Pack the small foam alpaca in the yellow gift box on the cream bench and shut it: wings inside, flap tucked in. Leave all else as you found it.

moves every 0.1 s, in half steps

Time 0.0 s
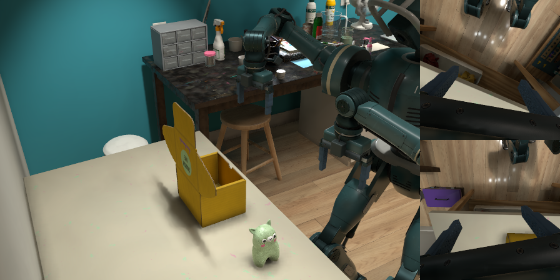C530 R528655562499600500565501424110e555606633 L578669482500600501565501424110e626631426

hold
R500506500 L500506500
R500518500e500518500 L500518500e500518500
R500528500e500530500 L500528500e500530500
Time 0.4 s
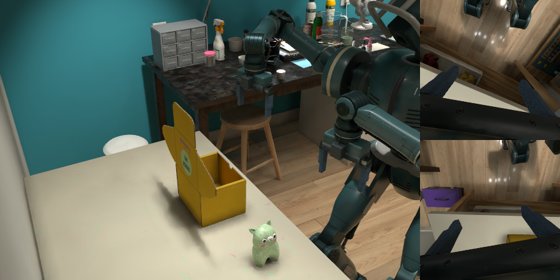C530 R528658562499600500565500424110e555608633 L578672482500600501565501424110e626633426

R500528500e500530500 L500528500e500530500
R500514500e500518500 L500514500
Re502504501
R500500500
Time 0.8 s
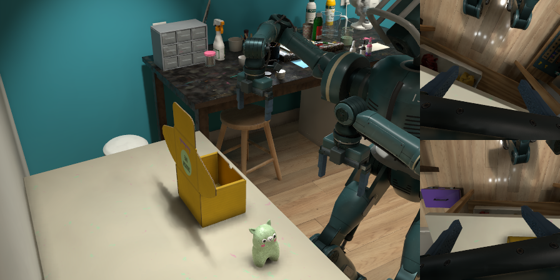C530 R528660562499600500565500424110e555612633 L578675482500600501565501424110e626637426

hold
hold
B500499499
B502495495
B505488488
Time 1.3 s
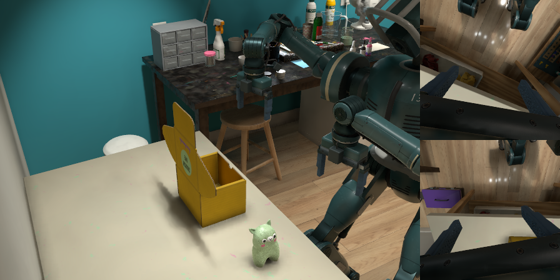C530 R528660564499600500564501423110e555612633 L577675483500600501564501423110e625637427

B508481480
B510475474
B512471469
B513468466
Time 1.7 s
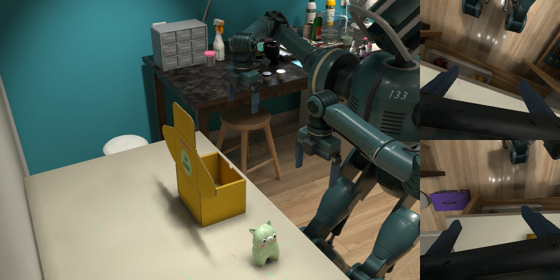C530 R519660580499600500558501418110e553612645 L561675495500600501558501418110e607637434

B513466464
B513466465
B513468467
B511471470
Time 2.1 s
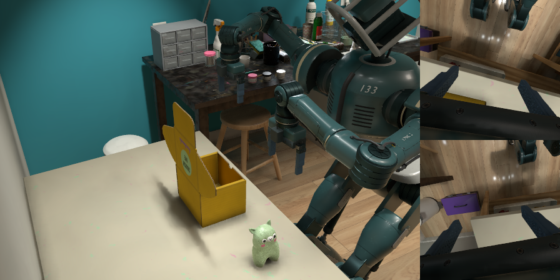C530 R510660600499600500549500413110e551612662 L544675512500600501549501413110e582637446

B509475474
B507481480
B505488487
B503495494
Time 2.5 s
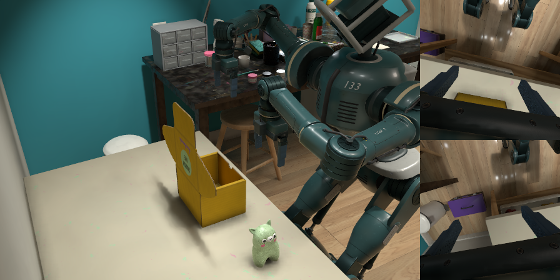C530 R507660612499600500544500410110e551612672 L535675521500600501544501410110e569637455

hold
hold
hold
hold
E501500
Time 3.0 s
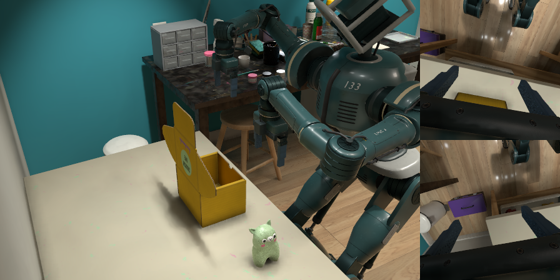C530 R507660611499600500544500410110e551612672 L535675521500600501544501410110e568637455

E517496
E544488
E572481
E584478
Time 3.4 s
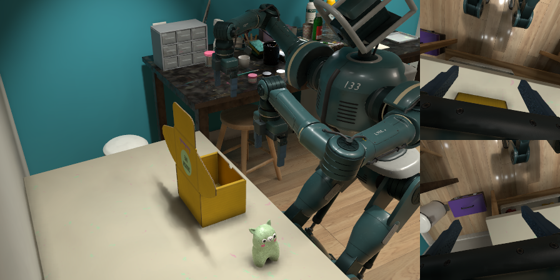C530 R507660611499600500544500410110e551612672 L535675521500600501544501410110e568637455

E574481
E547488
hold
hold
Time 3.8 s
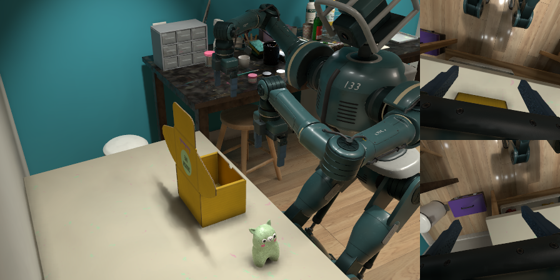C530 R507660611499600500544500410110e551612672 L535675521500600501544501410110e568637455

hold
hold
hold
hold
L494486457500500500460e525472472
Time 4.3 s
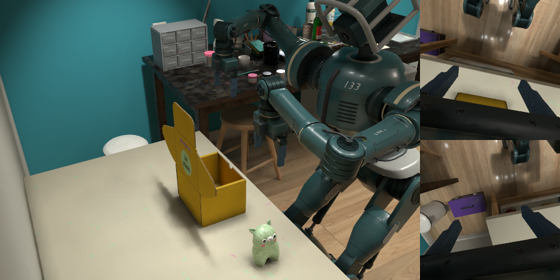C530 R507660611499600500544500410110e551612672 L535675520500600501544501410110e568637455

L489474414498500499460e551448445
L486468397500500500460e559454444
L485472399500500500465e554474453
L486478397
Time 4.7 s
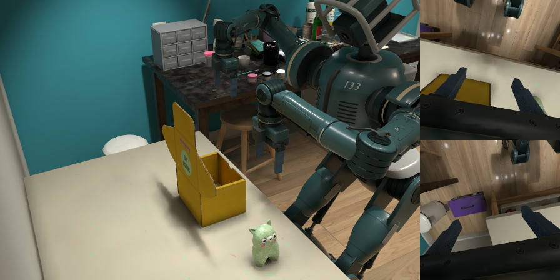C530 R507660611499600500544500410110e551612673 L532668498500600501544501410079e580628444

L487486395
L485494395
L485498395499500497500
L484500396
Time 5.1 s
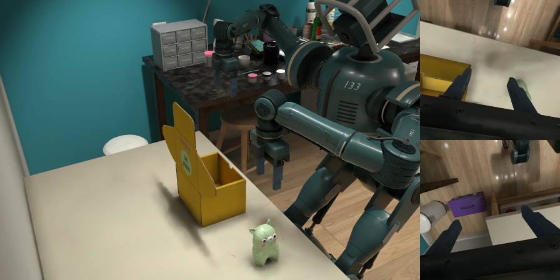C530 R507660611499600500544500410110e551612673 L529667475500600501544501410066e590629436

L484502396
L485504395
L485504395
L487504395
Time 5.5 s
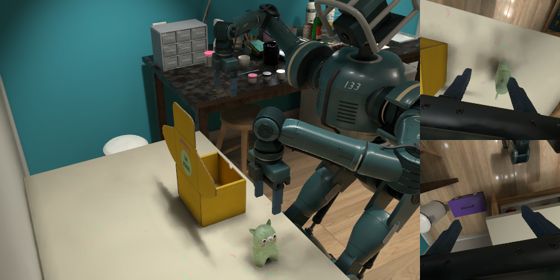C530 R507660611499600500544500410110e551612673 L526667452500600501544501410066e596631433

L488502403
L492502440
L496500480497500501500
L498500499
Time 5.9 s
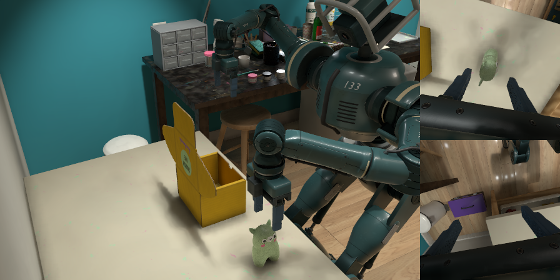C530 R507660611499600500544500410110e551612673 L525668441500600500544500410066e597631432

hold
L500506500
L498538499
L495574497500500500484
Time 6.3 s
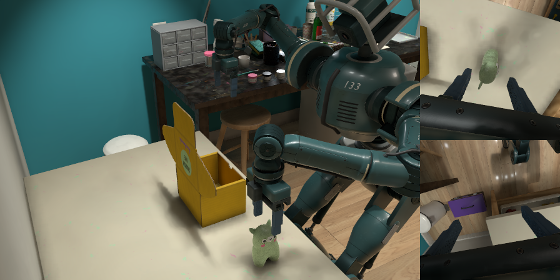C530 R507660611499600500544500410110e551612673 L524673441500600500544500410066e597632432

L496588498
L500584500
L502568501e504520497
L500548500500502500500
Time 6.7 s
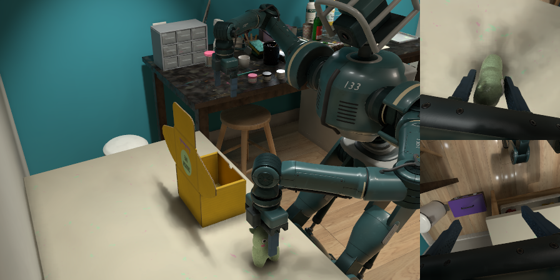C530 R507660611499600500544500410110e551612673 L524690441500600500544500410050e598639432

L500524500
hold
hold
L500500500500500500477
hold
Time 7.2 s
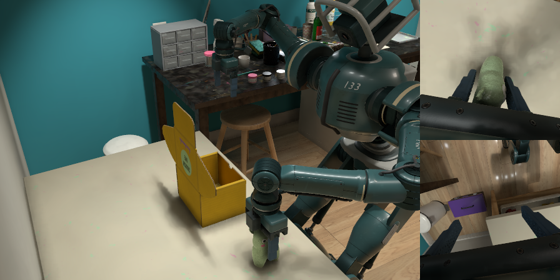C530 R507660611499600500544500410110e551612672 L524692441500600500543500410049e598640431

hold
hold
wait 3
L500500500500500500495
hold
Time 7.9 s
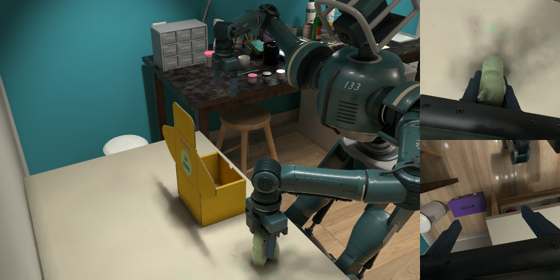C530 R507660611499600500544500410110e551612672 L524692441500600500543500410030e598640431

hold
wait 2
L498454504
L496406505
L494386508
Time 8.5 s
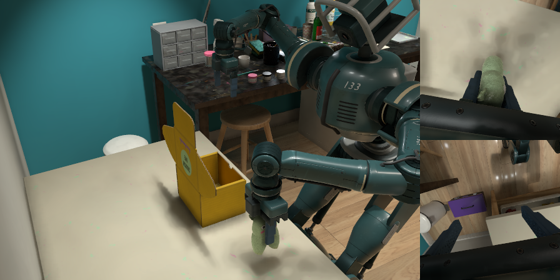C530 R507660611499600500544500410110e551612672 L523679442500600500543500410030e597636432

L492394512
L481402529500498500500
L468416551e458448531
L456442572e447450541
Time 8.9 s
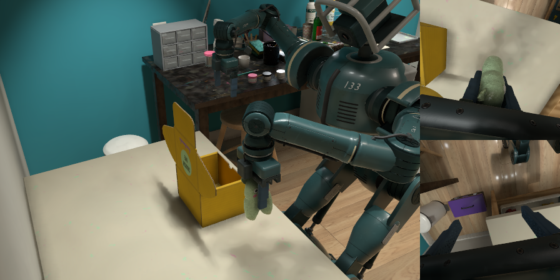C530 R507660611499600500544501410110e551612672 L518659450500600500544500410030e591626436

L448468584e441464547
L444488591
L443498594
L443502594
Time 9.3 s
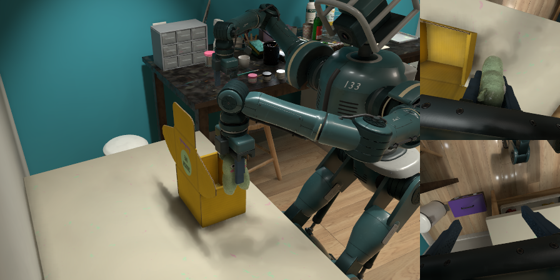C530 R507660611499600500544501410110e551611673 L506656470501600500544500410030e577621448

L443504594
L445506593
L447508590499500502500
L450512583
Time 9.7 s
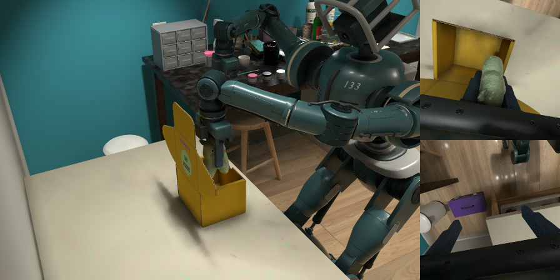C530 R507660611499600500544501410110e551611673 L494658490501600500544500410030e564620464

L456516572
L474512543
L491506513
hold
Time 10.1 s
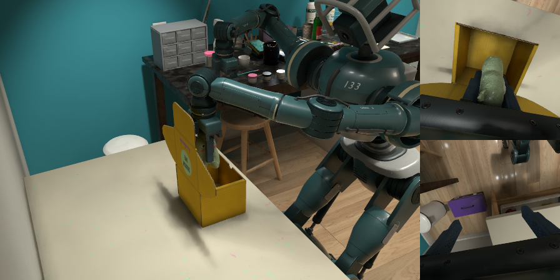C530 R507660611499600500544501410110e551611673 L490660498500600500544500410030e559621475

hold
hold
L500538500
L501576498
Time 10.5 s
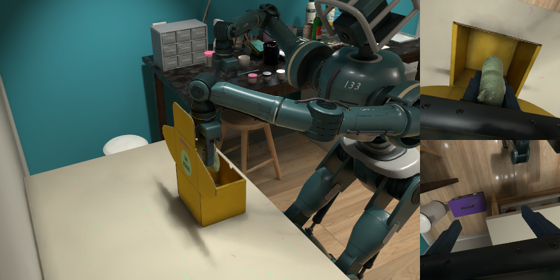C530 R507660611499600500544500410110e551612673 L490665497500600500544500410030e559622474

L501590498
L502584501
L502578501
L500574500
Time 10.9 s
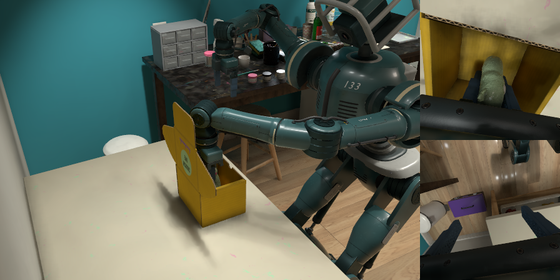C530 R507660611499600500544500410110e551612673 L490683497500600500544500410030e559632470

L500558500
L502542501500500500524
L500520500
L500506500
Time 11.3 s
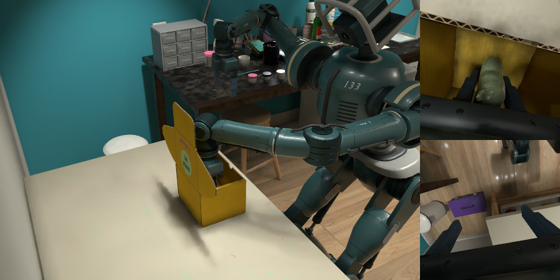C530 R507660611499600500544500410110e551612673 L490691497500600500544500410047e559637470

L500500500
hold
hold
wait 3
R498500499498502499500
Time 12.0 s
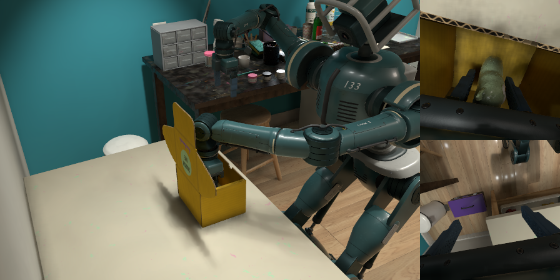C530 R507660611499600500544500410110e551612673 L490691497500600500544500410054e559637470

R497502501496506498500
R495504502492510498500e501520507
R491504500488514497500
R489506499487516494500e496532509
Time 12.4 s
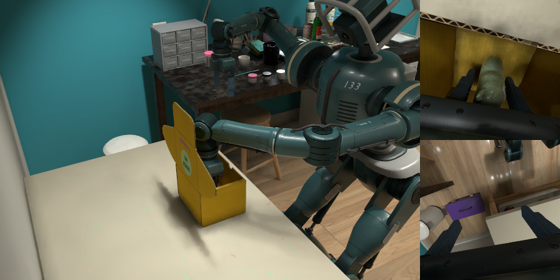C530 R506661612501600493536493407110e551615674 L490691497500600500544500410054e559637470

R487508496486520493500e491542509
R484510492482522491500e489548508
R483510489481522489500e487546505
R481512484480522486500e480546499
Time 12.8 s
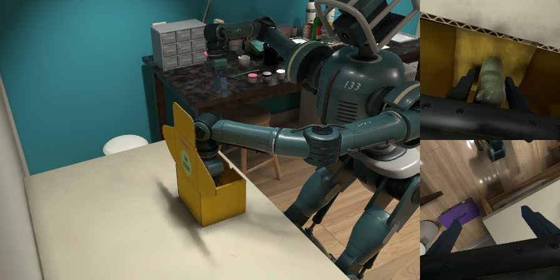C530 R502663610507598479519478404110e548624675 L490691497500600500544500410054e559637470

R480514477481524484500e473552496
R479514470482522482500e466554492
R476512462484520483500
R476512455485518481500
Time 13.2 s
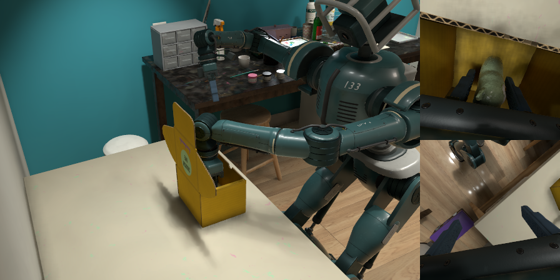C530 R497666603515592464500464407110e542635673 L490691497500600500544500410054e559637470

R475508450488516479500
R478504445492512480500
R478500440495510482500e445524457
R479496438502510483500e451482463
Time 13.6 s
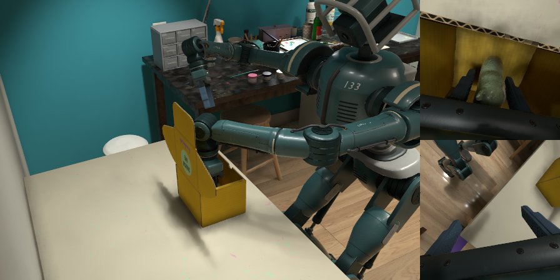C530 R492667591525587457485460410110e530646665 L490691497500600500544500410054e559637470

R479488438505510485500e451462460
R481486439508508488500e451470454
R481484444512508490500
R483482449512510493500
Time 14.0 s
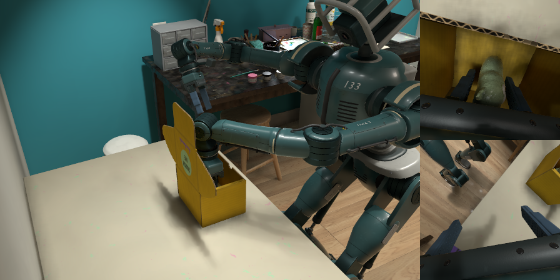C530 R488664578531587461475468409110e519640654 L490691497500600500544500410054e559637470

R484480456515510496500
R485476462516510499500e476438462 Le498500499
R485474468517510502500e485422468
R484472474516512503500e487440467
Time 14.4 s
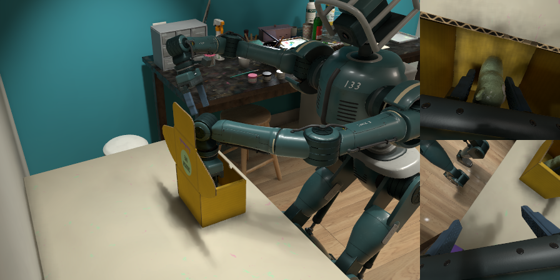C530 R485658570529591470468479408110e512630645 L490691497500600500544500410054e559637470

R486478480514510503500e489460468
R487478485513510504500e494462475
R490480488512510503500e495470478
R492484489509508504500e499472484
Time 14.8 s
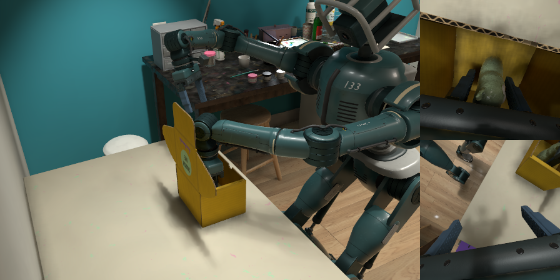C530 R482654566525594476461487409110e511622638 L490691497500600500544500410054e559637470

R494490495505504503500
R496494498504502502500
R498498499
hold
